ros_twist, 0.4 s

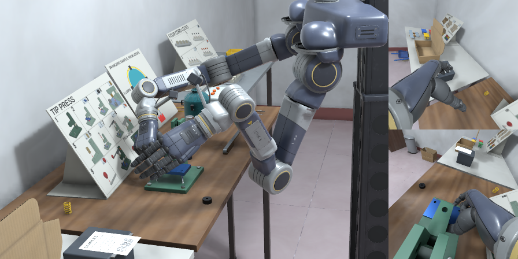R 511 109 60, -38 8 -92, 27 96 -2, 36, tips 15 12 124, 15 80 125, 7 45 63, -10 43 56, -22 41 50. L 490 413 211, 72 -33 -61, -42 -91 0, 96, tips 15 12 123, 21 -106 124, 4 -106 125, -13 -107 122, -28 -104 102. Base. Camera 258 1651 714, 10 -94 -33, -99 -8 -6

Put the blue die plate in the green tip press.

right_twist: {linear: {x: -0.001, y: -0.006, z: 0.000}, angular: {x: 0.00, y: 0.00, z: 0.00}}
right_gripper: {position: 0.020}
right_thumb: {thumb_x: 0.000, thumb_y: 0.000, thumb_z: 0.000}
right_index: {index_x: 0.000, index_y: 0.000, index_z: 0.000}
right_middle: {middle_x: 0.000, middle_y: 0.000, middle_z: 0.000}
right_ring: {ring_x: 0.000, ring_y: 0.000, ring_z: 0.000}
right_little: {little_x: 0.000, little_y: 0.000, little_z: 0.000}
left_twist: {linear: {x: 0.000, y: 0.000, z: 0.000}, angular: {x: 0.00, y: 0.00, z: 0.00}}
left_gripper: {position: 0.096}
left_thumb: {thumb_x: 0.000, thumb_y: 0.000, thumb_z: 0.000}
left_index: {index_x: 0.000, index_y: 0.000, index_z: 0.000}
left_middle: {middle_x: 0.000, middle_y: 0.000, middle_z: 0.000}
left_ring: {ring_x: 0.000, ring_y: 0.000, ring_z: 0.000}
left_little: {little_x: 0.000, little_y: 0.000, little_z: 0.000}
cmd_vel: {linear: {x: 0.000, y: 0.000}, angular: {z: 0.000}}
